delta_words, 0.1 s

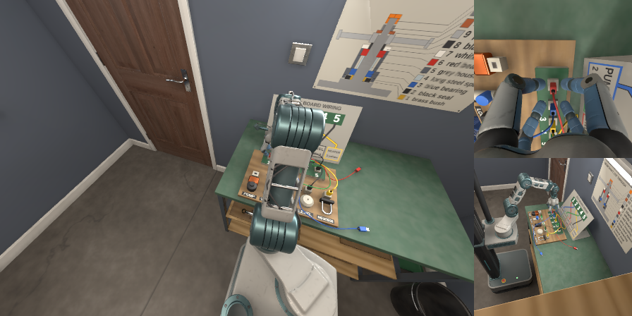R 179 612 520, 0 100 1, 90 0 44, 46, tips 0 -32 157, 33 0 157, 0 33 157, -33 0 158. Base. Head 20 52. Camera 706, 0 79 61, 100 0 0

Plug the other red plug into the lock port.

R up 2 open 4t500498500i502500500m500502500r497500500 B500500500
